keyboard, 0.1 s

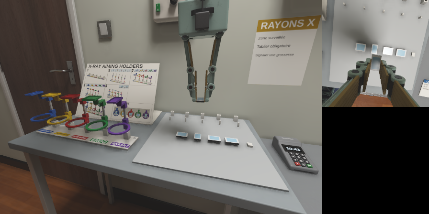R 121 102 444, 5 100 0, 96 -5 -26, 23. Camera 284, 0 31 95, 100 1 0

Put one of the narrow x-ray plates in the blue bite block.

> a24 r2 w4 x23
